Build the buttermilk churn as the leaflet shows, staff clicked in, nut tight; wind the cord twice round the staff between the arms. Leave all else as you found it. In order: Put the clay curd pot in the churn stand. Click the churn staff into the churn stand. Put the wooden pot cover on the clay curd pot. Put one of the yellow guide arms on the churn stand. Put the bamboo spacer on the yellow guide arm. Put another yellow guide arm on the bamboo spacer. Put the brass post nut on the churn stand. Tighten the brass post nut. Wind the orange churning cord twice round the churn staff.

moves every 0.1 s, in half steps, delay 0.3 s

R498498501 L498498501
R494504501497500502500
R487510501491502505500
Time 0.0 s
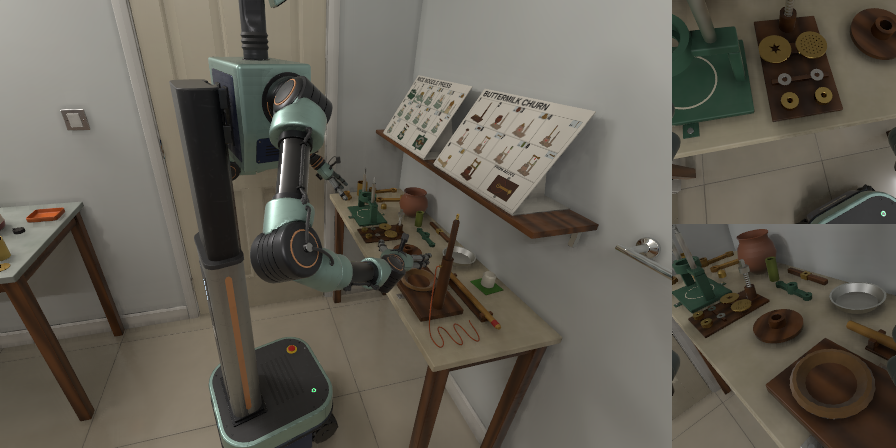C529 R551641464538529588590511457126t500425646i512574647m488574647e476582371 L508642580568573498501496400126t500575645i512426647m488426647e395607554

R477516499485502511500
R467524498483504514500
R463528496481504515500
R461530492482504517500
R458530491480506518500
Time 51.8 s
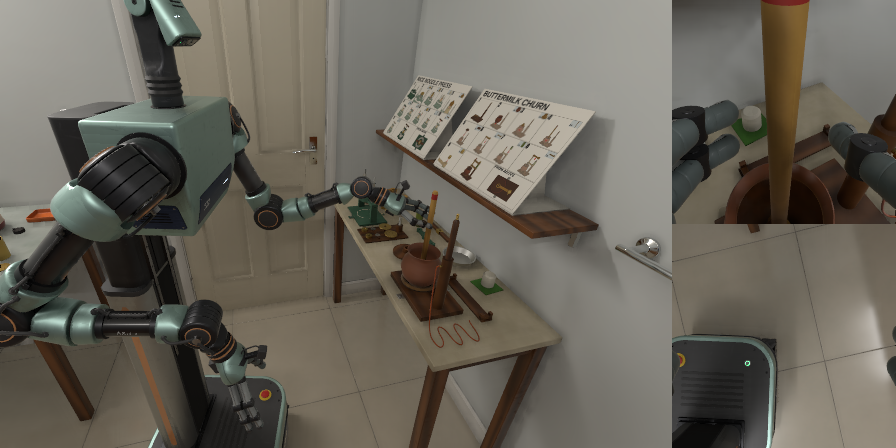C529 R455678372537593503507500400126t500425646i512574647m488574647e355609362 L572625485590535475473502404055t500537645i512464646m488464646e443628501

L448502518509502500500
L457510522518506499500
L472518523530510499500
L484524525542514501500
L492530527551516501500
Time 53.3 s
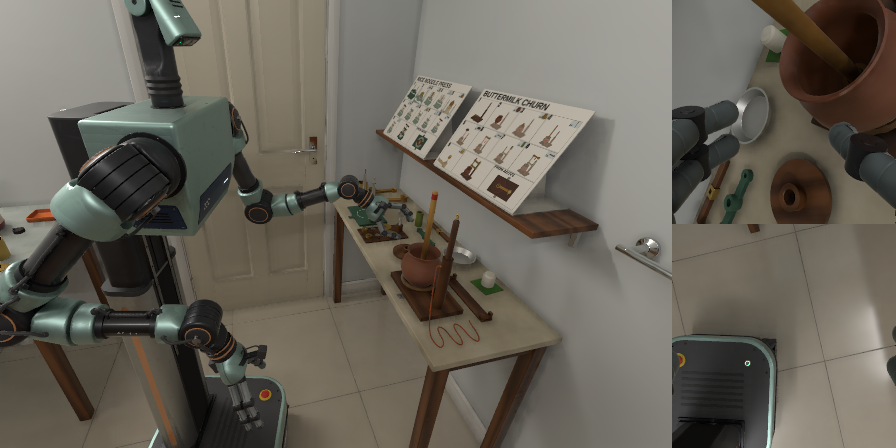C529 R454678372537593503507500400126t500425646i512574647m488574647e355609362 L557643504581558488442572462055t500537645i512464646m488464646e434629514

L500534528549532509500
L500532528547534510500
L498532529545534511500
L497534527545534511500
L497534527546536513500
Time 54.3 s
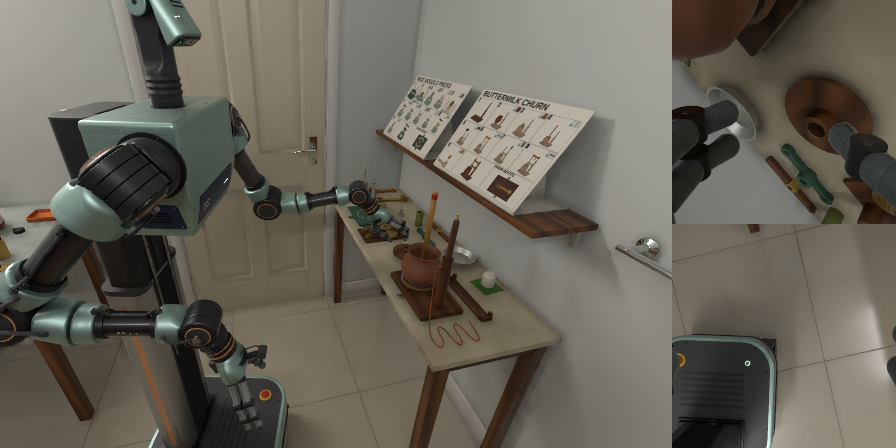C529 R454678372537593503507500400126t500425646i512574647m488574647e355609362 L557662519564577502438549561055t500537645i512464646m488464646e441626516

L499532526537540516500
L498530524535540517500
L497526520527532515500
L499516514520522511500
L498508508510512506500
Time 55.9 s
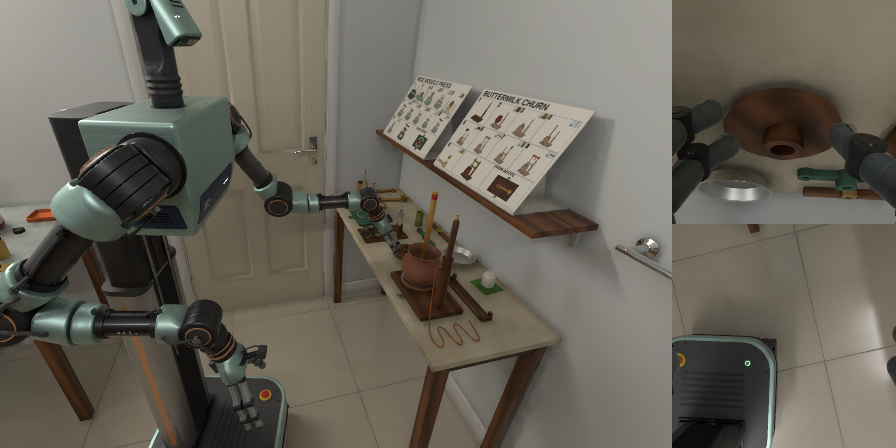C529 R454678372537593503507500400126t500425646i512574647m488574647e355609362 L557676529548587512476500597063t500537645i512448647m488464646e449623515

Li500492500
Li500492500
Li500493500
Li500492499
Li500492498
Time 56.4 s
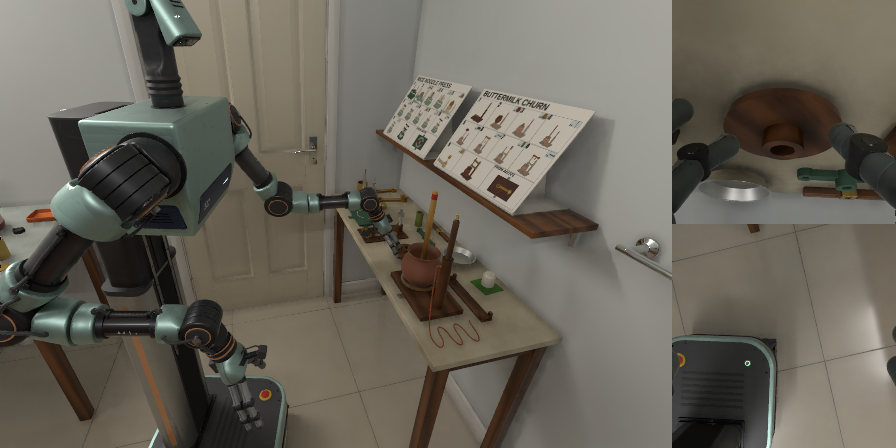C529 R455678372537593503507500400126t500425646i512574647m488574647e355609362 L557676529548587512476500597070t500537645i512434647m488464646e449623515

Li500492498
L500498500i500494498
L505500502502500499500
L514504504
L526510509
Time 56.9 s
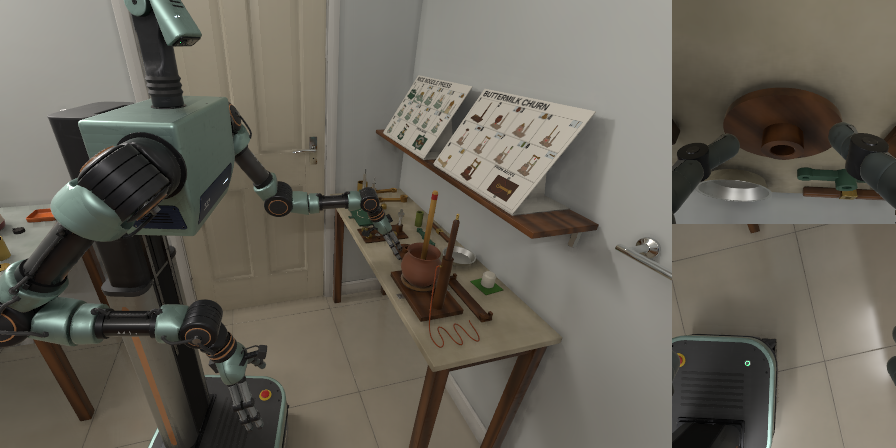C529 R455678372537593503507500400126t500425646i512574647m488574647e355609362 L557676529548587512476500597076t500537645i512422645m488464646e449623515

L535514510
L538518511
L535518510
L533514509
L527510508
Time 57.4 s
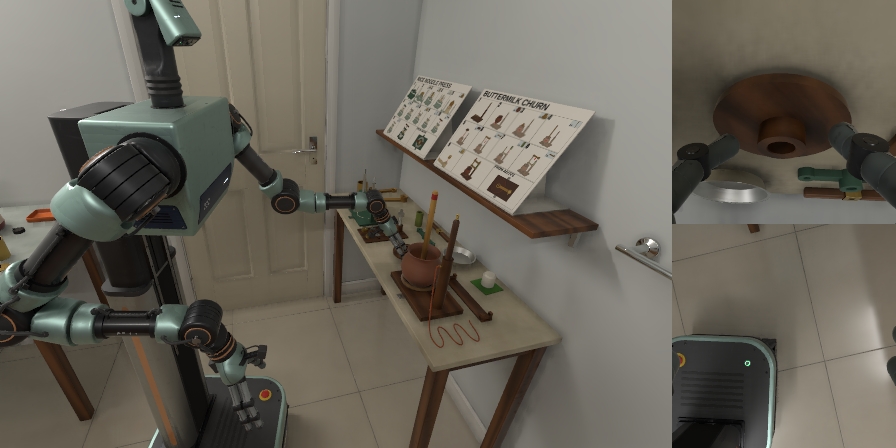C529 R455678372537593503507500400126t500425646i512574647m488574647e355609362 L564680531548587512476500597077t500537645i512421644m488464646e458618514

L518506504
L511504503
hold
L500500500500498500500
hold
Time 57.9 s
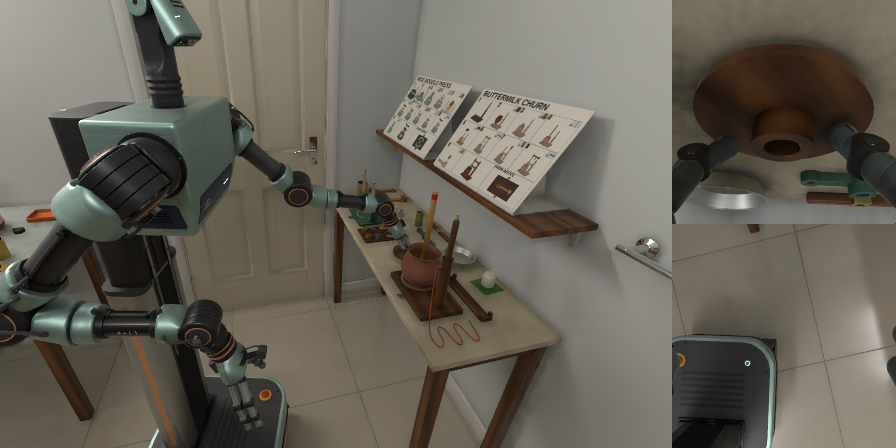C529 R454678372537593503507500400126t500425646i512574647m488574647e355609362 L571683533549587512476500597077t500537645i512421644m488464646e467611512

hold
Lt500502500m500510500
Lt500489501m500512501
Lt500485500m500512500
Lt500485500m500508500
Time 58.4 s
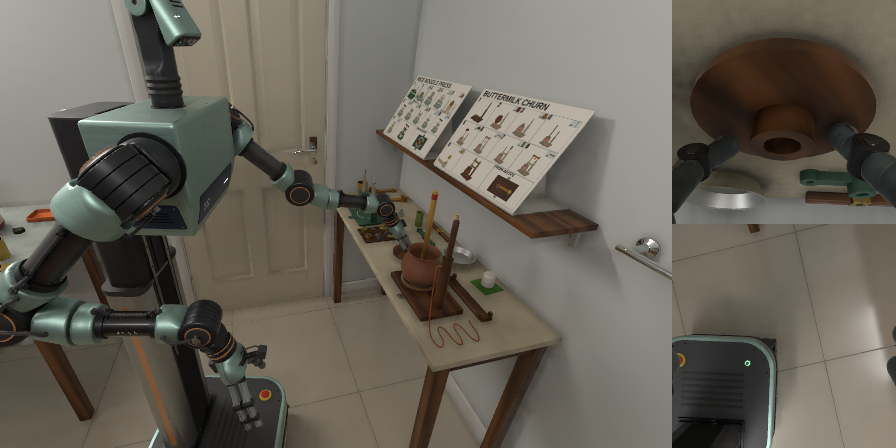C529 R454678372537593503507500400126t500425646i512574647m488574647e355609362 L571683533548587513475499597076t500537645i512421644m488466646e468611512

Lm500508499
Lm500512498
Lm500514497
Lm500516496
Lm500517495
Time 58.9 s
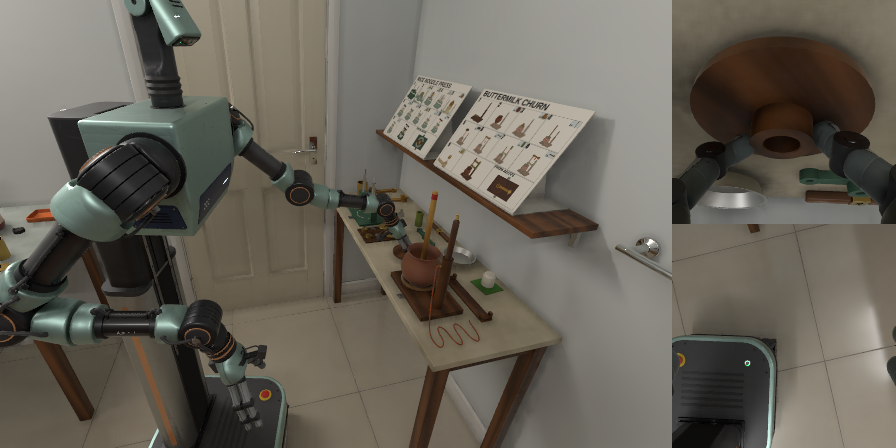C529 R454678372537593503507500400126t500425646i512574647m488574647e355609362 L571683533549586513475499597061t500526646i512421644m488475647e468611512

Lm500518494
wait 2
L497494502
L495482503
L493458508499502498500
L489436513499504498500
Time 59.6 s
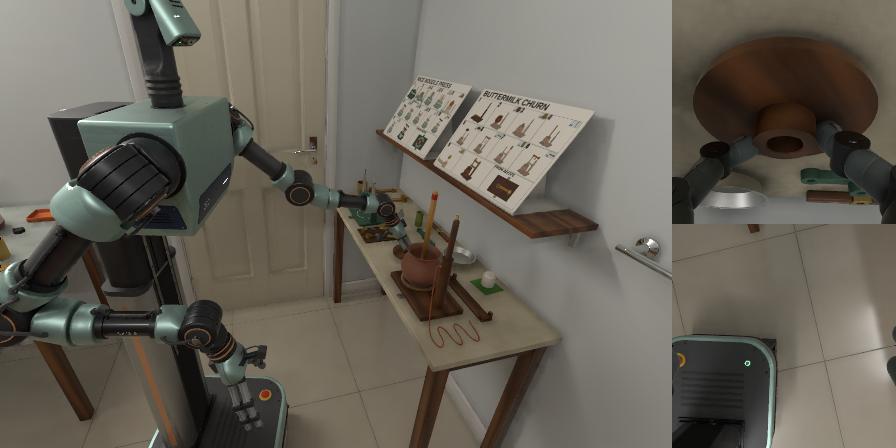C529 R454678372537593503507500400126t500425646i512574647m488574647e355609362 L571682533548587513475499597061t500528647i512421644m488478647e467611512

L477418520500506500500
L471410526500508500500
L467404530500510500500
L466402533500510500500
L464404534500510500500
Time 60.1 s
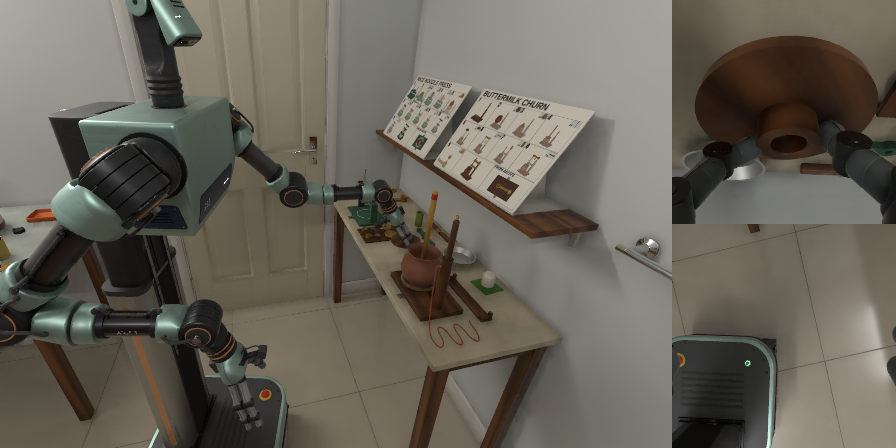C529 R454678372537593503507500400126t500425646i512574647m488574647e355609362 L567666537549586511479500598062t500529647i512421644m488479646e460615519

L464402534498510501500
L464400534498510501500
L465400536500510500500
L465402536500510500500
L462400535500510500500
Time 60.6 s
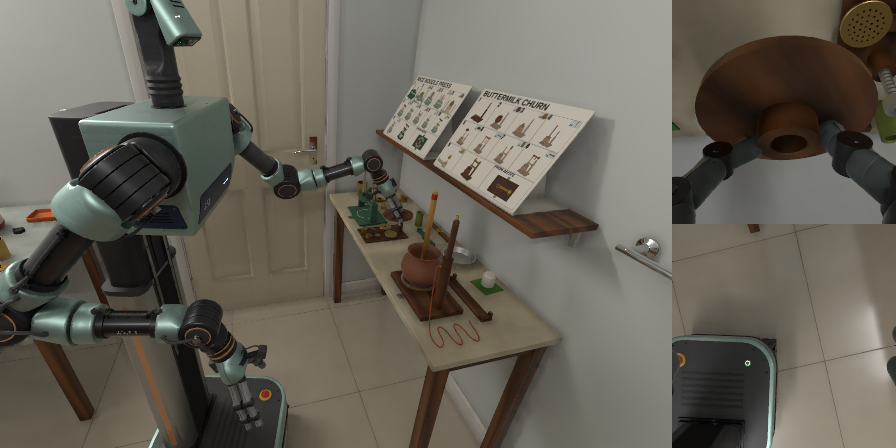C529 R454678372537593503507500400126t500425646i512574647m488574647e355609362 L558640546550587506488500599062t500529647i512421644m488479646e453612534

L462398535500510500500
L464402534500510500500
L467406530500508500500
L469414527500508500500
L475436521500506500500
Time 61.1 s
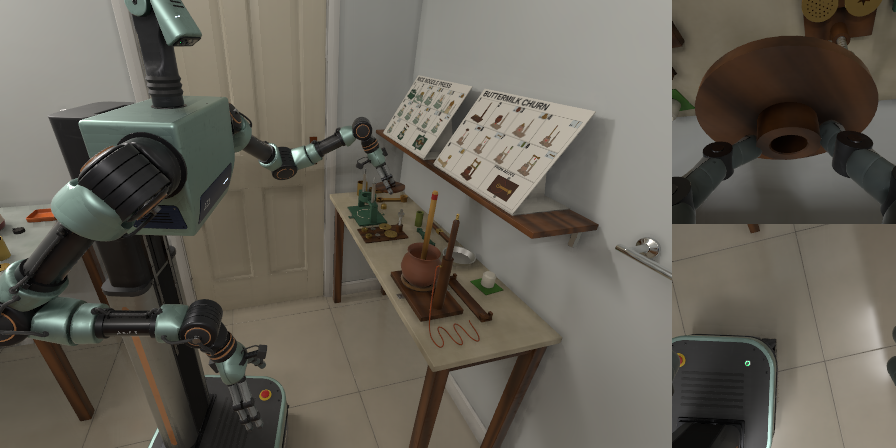C529 R454678372537593503507500400126t500425646i512574647m488574647e355609362 L549615555550586502497499600062t500529647i512421644m488479646e448599552

L483456514500504500500
L491480505
hold
L499496498
hold
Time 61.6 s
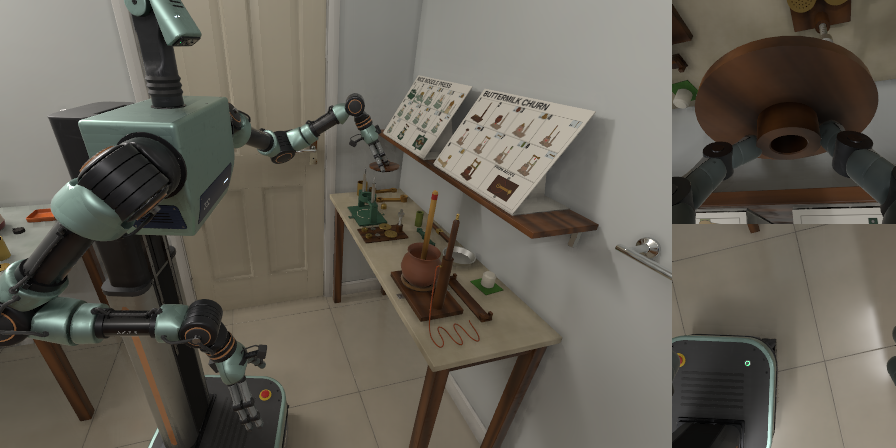C529 R454678372537593503507500400126t500425646i512574647m488574647e355609362 L544601561550587500502499600062t500529647i512421644m488479646e446590559

hold
hold
hold
L498496497
hold
hold
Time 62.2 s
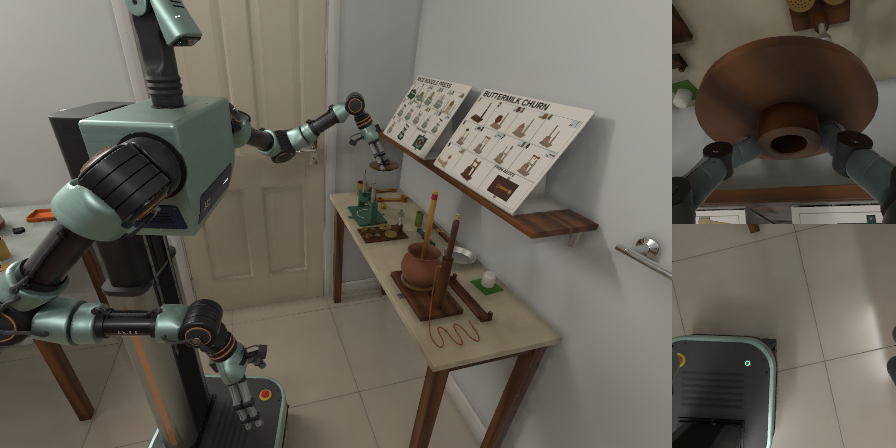C529 R454678372537593503507500400126t500425646i512574647m488574647e355609362 L544601561550587499502500600062t500529647i512421644m488479646e446590559

L496496498
hold
B498501497
B492503486
B483507471
B474511458
B467515446
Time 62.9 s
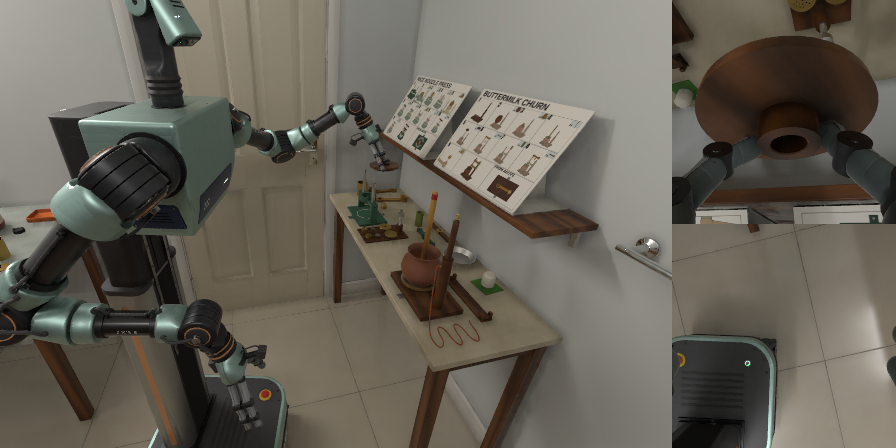C529 R453679372537593502506500400126t500425646i512574647m488574647e353609364 L545601558550587499503500600062t500529647i512421644m488479646e446590559

B461518436
B458519429
B456520425
B457521425
B460520431
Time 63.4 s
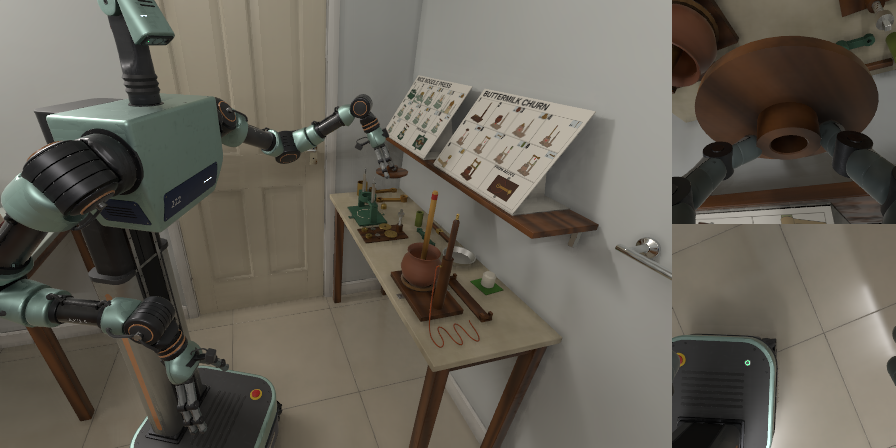C529 R421678371537593495485500401126t500425646i512574647m488574647e322609383 L549600535549587489524499597062t500529647i512421644m488479646e453589555

B464517438
B469514447
B477510460
B485506474
B493503488
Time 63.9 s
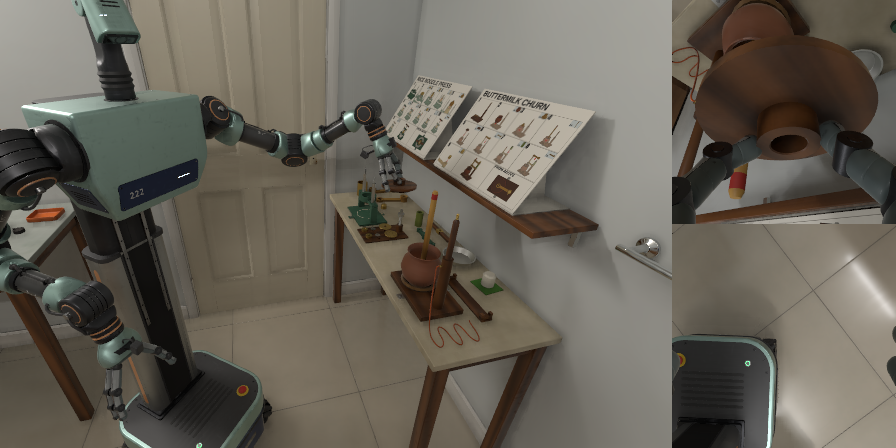C529 R384678378535593486462500408126t500425646i512574647m488574647e292609413 L549600506545586477547500588062t500529647i512421644m488479646e461590548

hold
hold
hold
hold
hold
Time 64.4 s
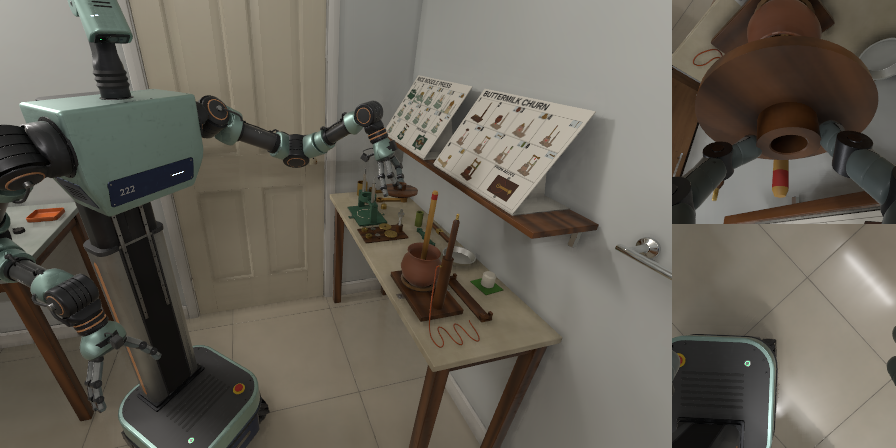C529 R378678380534593484457500410126t500425646i512574647m488574647e287609420 L548601500543587475551500586062t500529647i512421644m488479646e462590547

L499488498
L507478492502500499500
L515462487506500499500
L521450481509500500500
L528444477509500500500
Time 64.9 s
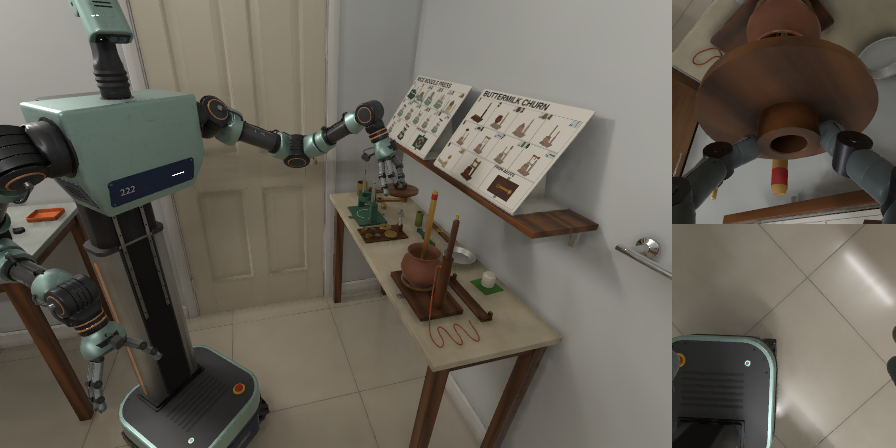C529 R378678380534593484457500410126t500425646i512574647m488574647e287609420 L549599499544587475551499586062t500529647i512421644m488479646e464590544

L532446475507500501500
L540456473
L547470469
L550484467503498498500
L549492468
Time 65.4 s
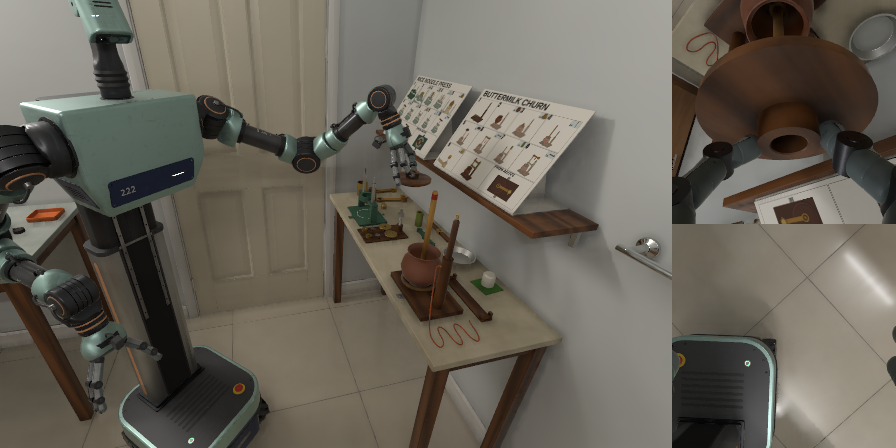C529 R378678380534593484457500410126t500425646i512574647m488574647e287609420 L558587494543588480551495586062t500529647i512421644m488479646e475585524

L540502473
L530510481499500498500
L516522488
L507530496
L500536500
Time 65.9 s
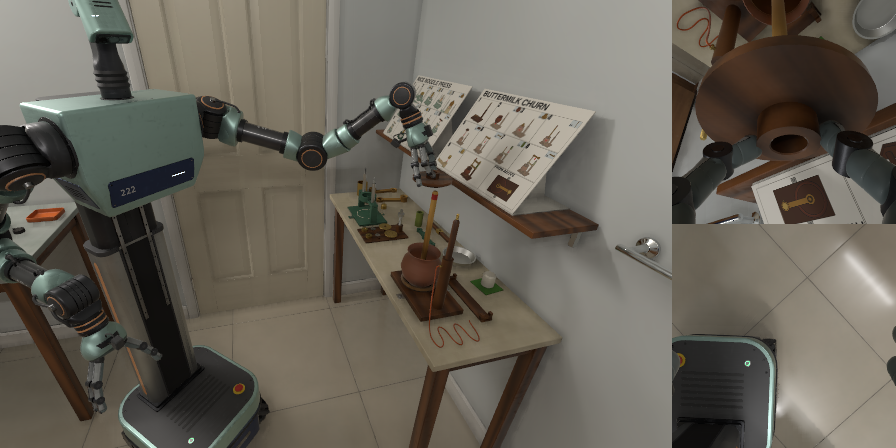C529 R378678380534593484457500410126t500425646i512574647m488574647e287609420 L570586486543588481551493586062t500529647i512421644m488479646e479578510

L497536499
L497544499
L497548499
L496560500
L496570500
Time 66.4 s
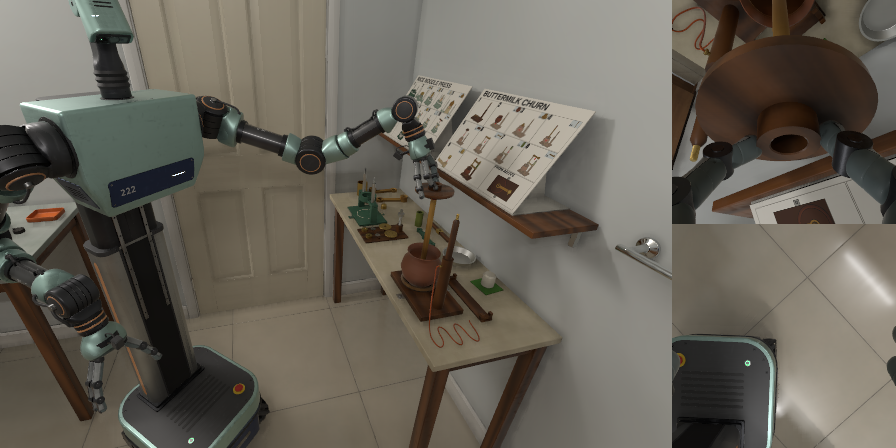C529 R378678380534593484457500410126t500425646i512574647m488574647e287609420 L571597485543588481551493586062t500529647i512421644m488479646e478583511

L497576502
L497582502
L496580500
L495582498
L496582500
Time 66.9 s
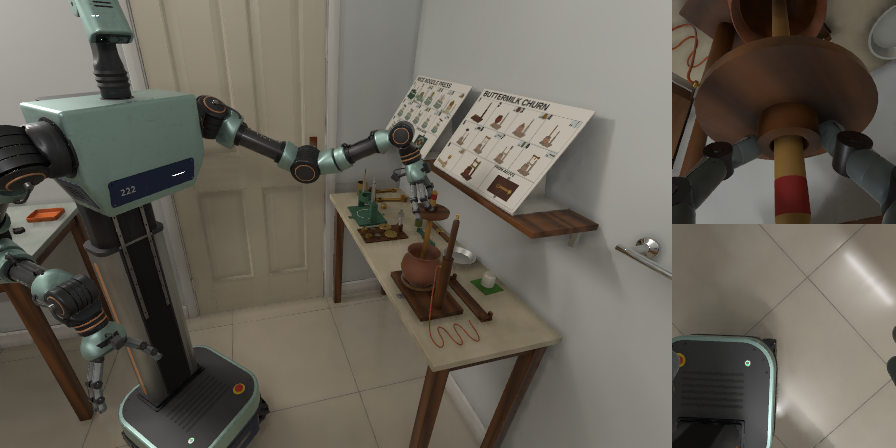C529 R378678380534593484457500410126t500425646i512574647m488574647e287609420 L571616486543588481551493586062t500529647i512421644m488479646e473592513

L496580500
L496570500
L496558500
L497544502
L498526501
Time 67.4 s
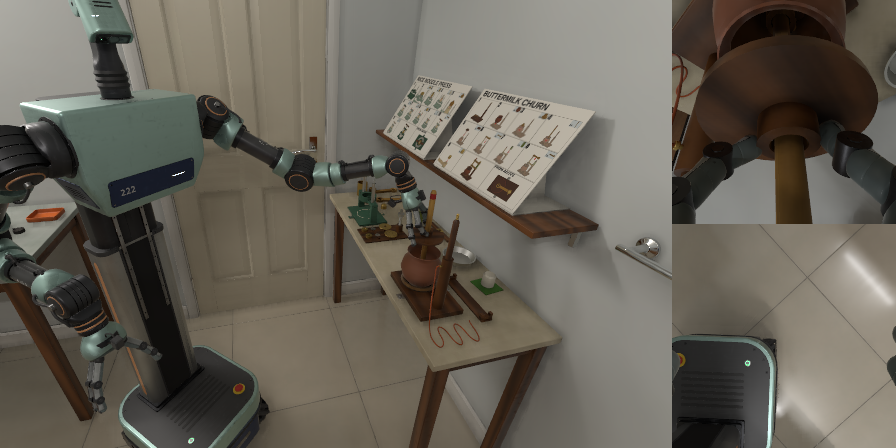C529 R378678380534593484457500410126t500425646i512574647m488574647e287609420 L571638485543588481551494586062t500529647i512421644m488479646e469599514

L497514499
L497514499
L497508499
L497502499
hold
